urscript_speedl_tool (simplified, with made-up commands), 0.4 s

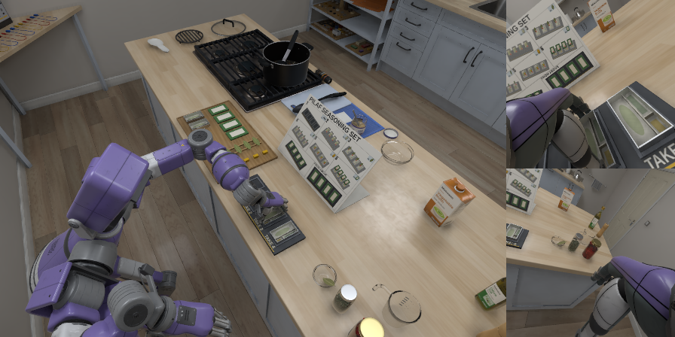R -125 783 193, 0 100 0, 100 0 0, 96, tips 15 -12 123, 21 106 124, 4 106 125, -13 107 122. L 72 1008 637, 0 100 -1, -87 -1 -50, 92, tips 15 8 124, 21 -98 125, 4 -99 125, -12 -99 122. Base. Camera 1953, 0 75 66, 100 0 0

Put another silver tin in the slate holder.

right: speedl(in_tool([0.000, 0.000, 0.000, 0.00, 0.00, 0.00]), a=5)
right: rq_move(0)
right: set_thumb([0.000, 0.000, 0.000])
right: set_index([0.000, 0.000, 0.000])
right: set_middle([0.000, 0.000, 0.000])
right: set_ring([0.000, 0.000, 0.000])
left: speedl(in_tool([0.003, -0.004, 0.006, 0.00, 0.00, 0.00]), a=5)
left: rq_move(4)
left: set_thumb([0.005, 0.052, -0.006])
left: set_index([0.001, -0.040, -0.003])
left: set_middle([-0.001, -0.015, -0.001])
left: set_ring([-0.001, -0.012, -0.001])
set_base([0.000, 0.000, 0.000])
